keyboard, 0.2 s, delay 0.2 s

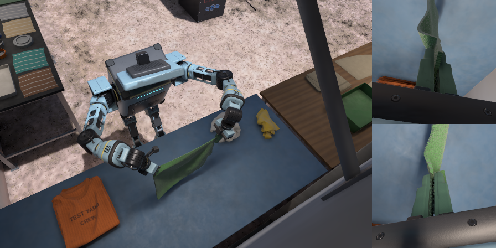R -82 1159 495, 37 92 14, 80 -24 -54, 3. L 244 1190 699, -26 95 -16, 53 0 -85, 3. Base. Camera 2323, 5 83 56, 100 -6 0

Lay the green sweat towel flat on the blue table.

R> d1 f3 i1 e1 x3 L> d2 r2 w1 x3
